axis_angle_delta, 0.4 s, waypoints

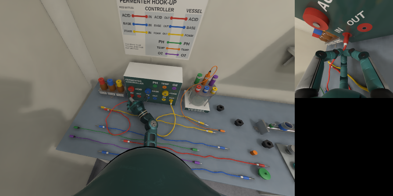R 572 119 56, 75 54 -38, -28 -26 -92, 2, tips 0 -11 151, 5 3 150, -9 5 151. Base. Camera 105 0 695, 61 -1 -79, -1 -100 0

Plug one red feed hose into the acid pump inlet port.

position: -1.1 -1.6 1.2; rotation: -0.14 -0.46 -0.88 0.7; gripper: 2.7; thumb: 0.0 -1.1 0.2; index: 1.4 0.8 0.2; middle: -1.0 0.5 0.2
base: 0.0 0.0 0.0
